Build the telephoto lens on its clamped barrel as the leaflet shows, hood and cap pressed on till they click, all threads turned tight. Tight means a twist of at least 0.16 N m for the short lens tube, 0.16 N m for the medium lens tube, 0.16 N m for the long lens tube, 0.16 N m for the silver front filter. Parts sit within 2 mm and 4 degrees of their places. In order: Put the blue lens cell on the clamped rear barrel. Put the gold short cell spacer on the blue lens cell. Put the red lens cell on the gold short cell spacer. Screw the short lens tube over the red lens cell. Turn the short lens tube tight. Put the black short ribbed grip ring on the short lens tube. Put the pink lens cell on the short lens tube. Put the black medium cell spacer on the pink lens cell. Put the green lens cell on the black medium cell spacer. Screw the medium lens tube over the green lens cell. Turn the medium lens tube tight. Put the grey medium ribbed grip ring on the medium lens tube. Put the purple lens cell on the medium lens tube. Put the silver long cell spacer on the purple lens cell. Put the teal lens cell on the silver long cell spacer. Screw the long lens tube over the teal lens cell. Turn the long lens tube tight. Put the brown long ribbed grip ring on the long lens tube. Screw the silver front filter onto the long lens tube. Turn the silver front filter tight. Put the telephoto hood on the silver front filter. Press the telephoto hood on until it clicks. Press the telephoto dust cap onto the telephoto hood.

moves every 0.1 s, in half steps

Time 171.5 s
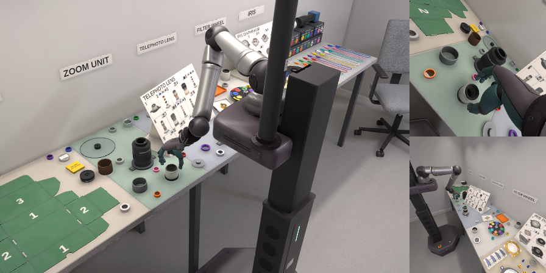C535 R472750556500600500409500541064t515507624i523586626m506587625r490540566l478540559e516632604

R502550498
R502536498
R502518498
hold
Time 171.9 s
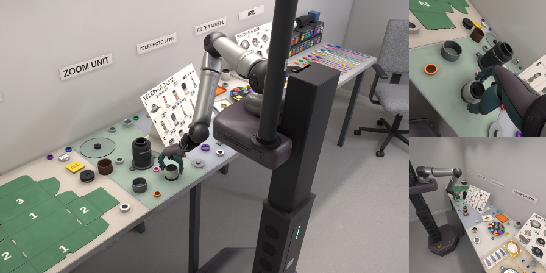C535 R472756556500600500409500541064t515507624i523586626m506587625r490540566l478540559e515638603

hold
hold
Rt500506500i500495500m500494500
Rt500512500i500489500m500488500
Ri500489500m500488500
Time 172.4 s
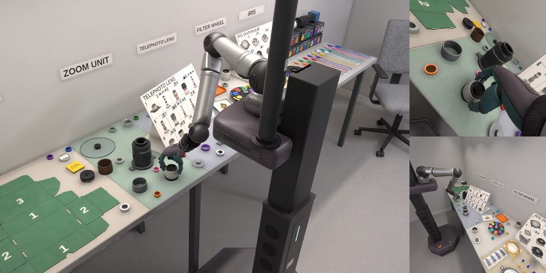C535 R472756556500600500409500541050t515514625i523579626m506579625r490540566l478540559e515638603

R502500500t500511500i500488500m500488500
Rt501501500i500499500m500499500
Rt501508499i500498499m500498499r500500499l500500499
Rt501515498i499496499m500497498r500500497l501500497
